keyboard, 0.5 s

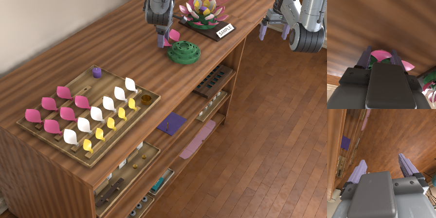R 536 895 1447, 0 100 0, 99 0 14, 94. L 61 1027 1560, 0 100 -1, 35 1 94, 56. Base. Camera 1071, 4 69 73, 100 -6 0

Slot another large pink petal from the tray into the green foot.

L> r1 s1 z11
